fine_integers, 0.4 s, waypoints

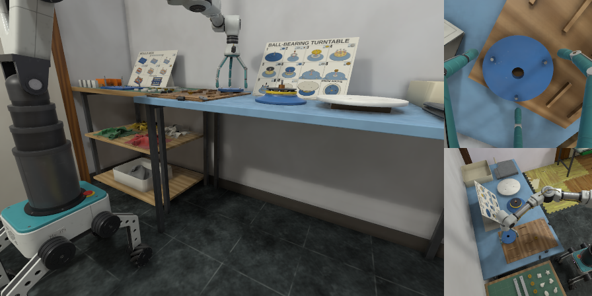R 761 -343 826, 0 0 -100, -7 100 0, 157, tips 0 -85 199, 73 42 199, -74 43 199. Base. Camera -275 -918 879, 81 49 -33, 52 -85 2
76060,-34332,82551,1147,-31385,-10,15722,0,-8493,19919,7330,4238,19920,-7394,4281,19945,0,0,0

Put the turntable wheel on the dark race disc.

76080,-34298,80910,1389,-31398,77,15761,0,-8438,19951,7396,4276,19958,-7355,4276,19948,2,45,0
